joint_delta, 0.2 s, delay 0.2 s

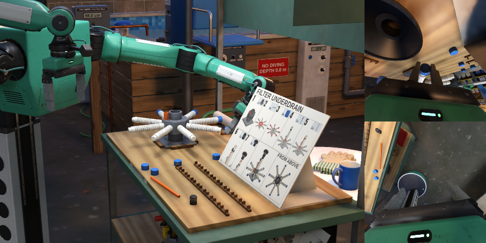R joints -17 127 25 119 -57 76 -142, 460 -350 355, 0 0 -100, 0 -100 0, 110. L joints 75 44 -83 61 -75 107 21, 612 377 95, -52 -22 -82, 9 -97 20, 27. Torso joints 697. Base. Camera 1386 -1408 698, -46 84 -28, 88 48 -1

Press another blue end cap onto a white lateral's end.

L492522503544502487514474 B500500500
